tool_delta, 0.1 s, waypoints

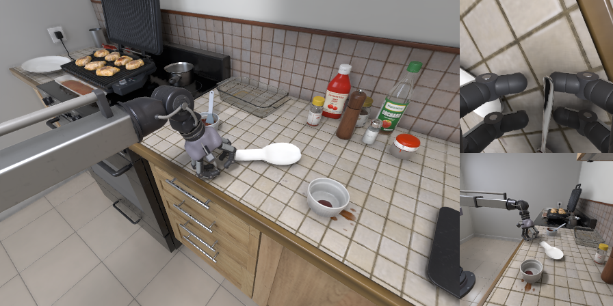R -35 460 465, 38 92 13, -82 40 -40, 16, tips 19 -14 130, 18 17 132, -18 23 134, -18 -15 130. Camera 476, -1 66 75, 100 2 0

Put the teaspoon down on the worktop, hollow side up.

R500500497499500500498t500500500i500498499m500493497r500500500
